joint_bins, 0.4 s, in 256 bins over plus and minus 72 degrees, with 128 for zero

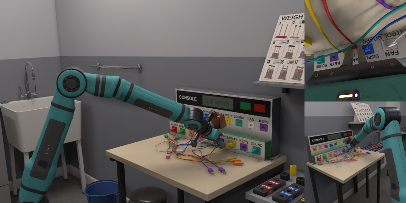R joints 15 17 98 44 26 -57, 939 -159 42, 73 12 -67, -16 99 0, 15. Camera 67 -1405 531, 38 91 -18, 92 -39 -4

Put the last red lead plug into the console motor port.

128 127 127 127 131 128 0
